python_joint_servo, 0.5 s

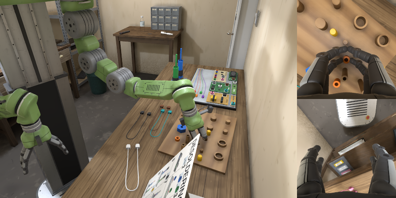R joints -15 -57 59 111 119 149 49, 272 -146 841, 0 0 -100, 9 100 0, 126, tips 18 -74 147, 18 74 147, -18 74 147, -18 -74 147. L joints 12 13 44 46 132 107 -81, 622 369 833, 19 28 -94, 82 -57 0, 0, tips 19 9 143, 18 -5 142, -18 -16 146, -18 16 146. Torso joints 679. Base. Camera 959 -232 1427, -63 58 -51, 69 72 -3
right.servo_j([-0.260, -0.989, 1.031, 1.931, 2.081, 2.598, 0.855])
right.gripper.move(0.126)
right.move_thumb(0.018, -0.074, 0.147)
right.move_index(0.018, 0.074, 0.147)
right.move_middle(-0.018, 0.074, 0.147)
right.move_ring(-0.018, -0.074, 0.147)
left.servo_j([0.201, 0.222, 0.763, 0.807, 2.311, 1.861, -1.419])
left.gripper.move(0.000)
left.move_thumb(0.019, 0.009, 0.143)
left.move_index(0.018, -0.005, 0.142)
left.move_middle(-0.018, -0.016, 0.146)
left.move_ring(-0.018, 0.016, 0.146)
torso.move(0.679)
base.move(0.000, 0.000, 0.000)

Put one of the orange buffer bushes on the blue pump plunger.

right.servo_j([-0.260, -0.990, 1.031, 1.932, 2.081, 2.598, 0.855])
left.servo_j([0.201, 0.217, 0.802, 0.811, 2.285, 1.912, -1.453])
left.move_index(0.018, -0.004, 0.141)
left.move_middle(-0.018, -0.002, 0.141)
left.move_ring(-0.018, 0.002, 0.141)
